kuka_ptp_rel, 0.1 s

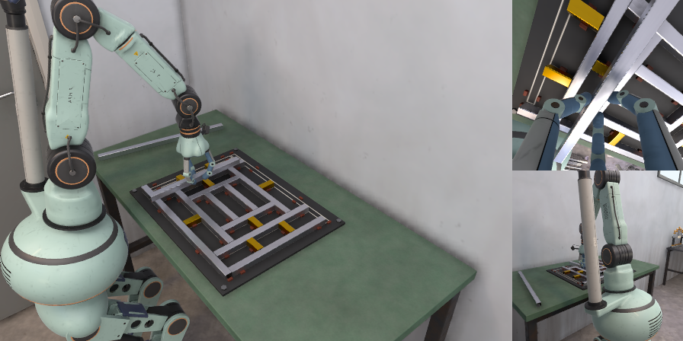R joints 14 -1 136 4 34 71, 285 -75 66, 1 -1 -100, 4 -100 1, 28, tips 0 -18 148, 20 13 147, -20 13 147. Torso joints 180. Base. Camera -231 -1108 844, 48 67 -56, 80 -60 -3

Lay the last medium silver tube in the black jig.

PTP_REL {A1 -3.20, A2 0.85, A3 -0.78, A4 -0.44, A5 -0.08, A6 3.94}
GRIP(13.4)
